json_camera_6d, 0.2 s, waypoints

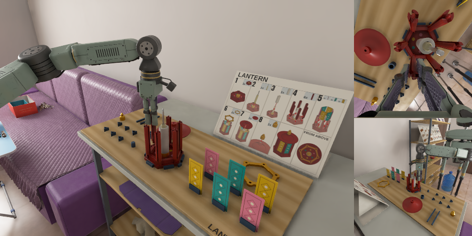R -87 2 763, 0 90 43, -27 41 -87, 18. Base. Camera 480, 0 -90 -43
{"arm": {"position": [-0.087, 0.002, 0.763], "rotation": [0.962, 0.120, -0.246, -0.274, 0.412, -0.869], "gripper": 0.018}, "base": [0.000, 0.000, 0.000]}

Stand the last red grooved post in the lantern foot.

{"arm": {"position": [-0.087, 0.009, 0.766], "rotation": [0.959, 0.118, -0.257, -0.283, 0.406, -0.869], "gripper": 0.010}, "base": [0.000, 0.000, 0.000]}
